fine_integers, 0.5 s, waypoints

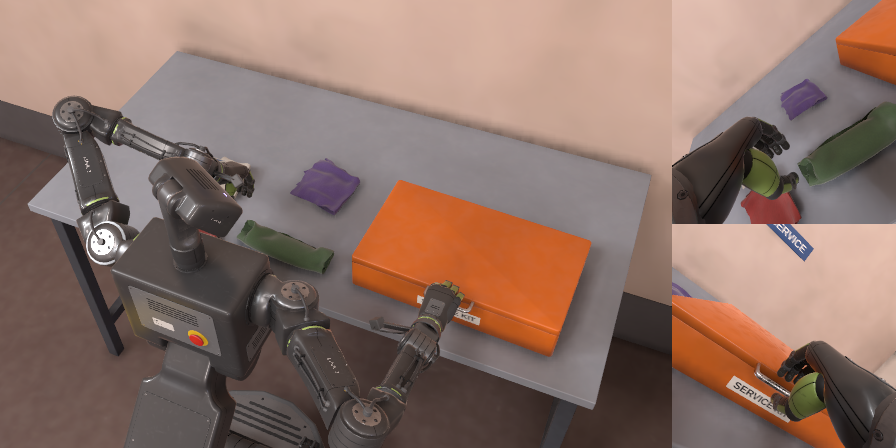R 295 -452 120, 58 0 -82, 82 -1 58, 25, tips 15 27 124, 21 66 125, 4 67 125, -12 68 122, -28 70 109. L 377 107 162, 0 -7 -100, -99 11 0, 36, tips 15 -22 124, 21 -73 126, 4 -72 125, -13 -73 121, -27 -75 109. Base. Camera -754 -702 1562, 61 29 -74, 41 -91 -2
29546,-45223,12038,18829,18607,6017,2505,1505,2673,12385,2112,6643,12533,398,6714,12527,-1248,6780,12156,-2761,7038,10897,37655,10680,16156,20615,-23091,725,3587,1514,-2165,12424,2114,-7260,12553,413,-7244,12506,-1258,-7309,12122,-2740,-7494,10904,0,0,0

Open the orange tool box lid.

31243,-45277,9598,18827,18596,5998,2600,1516,2578,12387,2110,6659,12531,387,6672,12528,-1250,6774,12159,-2753,7023,10896,37706,10693,16143,20612,-23085,730,3590,1526,-2092,12499,2099,-7232,12529,415,-7250,12502,-1256,-7314,12118,-2801,-7501,10960,-2,6,1
